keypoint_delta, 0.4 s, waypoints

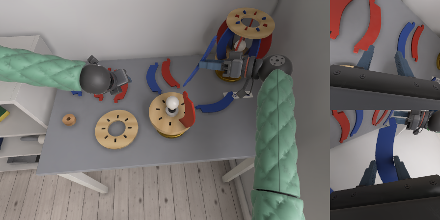R 136 467 455, -88 27 38, -47 -51 -72, 40. L -168 588 468, 16 80 58, 91 -35 23, 49. Base. Camera 697, 0 86 51, 100 0 0

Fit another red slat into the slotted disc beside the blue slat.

R454495511486512464510551451 L487537519491502505480475533 B500500500
